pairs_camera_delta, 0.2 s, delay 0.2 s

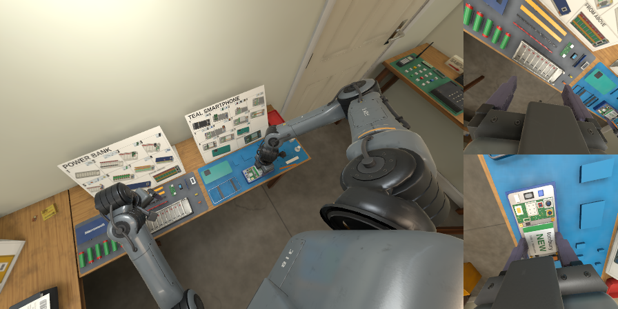R 157 75 914, 0 40 92, -45 -82 36, 58. L -317 204 654, 0 41 91, 62 -72 32, 94. Base. Head -52 66. Camera 902, 0 -41 -91

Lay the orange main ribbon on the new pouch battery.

R: position x=+2 y=-2 z=-6 rotation rx=-0.5 ry=-0.5 rz=+0.2 grip=+14 | L: position x=+0 y=+0 z=+0 | base forward=+0 left=+0 turn_left=+0.0
